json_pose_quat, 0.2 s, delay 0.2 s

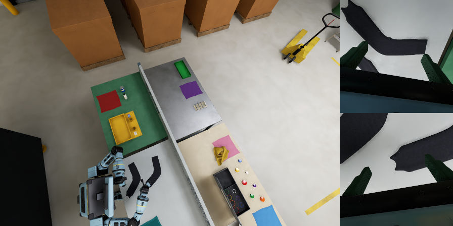R 551 -36 101, -9 12 -99, 89 46 -2, 110. L 354 91 219, 0 0 -100, 0 100 0, 110. Base. Camera 789 85 1970, 13 35 -93, 97 -25 5
{"right": {"position": [0.551, -0.036, 0.101], "rotation": [0.071, -0.521, -0.850, -0.029], "gripper": 0.110}, "left": {"position": [0.354, 0.091, 0.219], "rotation": [0.000, 0.001, -1.000, 0.001], "gripper": 0.110}, "base": [0.000, 0.000, 0.000]}

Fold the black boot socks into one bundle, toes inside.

{"right": {"position": [0.568, -0.042, 0.110], "rotation": [0.005, -0.489, -0.872, -0.002]}}
